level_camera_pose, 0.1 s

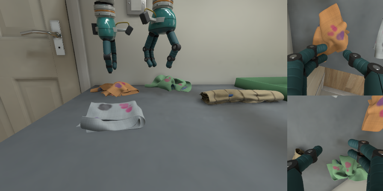R 55 17 407, 0 100 0, -71 0 70, 50, tips 0 -34 145, 12 33 147, -12 33 147. L -118 32 434, -2 99 15, 14 15 -98, 30, tips 0 24 146, 12 -23 146, -12 -23 147. Base. Head 0 18. Camera 140, 0 31 95, 100 0 0
R514504352500600500429500570050t500500500i500500500m500500500 L471508359498599515514515402030t500500500i500500500m500500500 B500500500 E500500

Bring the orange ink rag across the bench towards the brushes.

Rt500500501 L471512358498599516513516402030t500501499i500499500
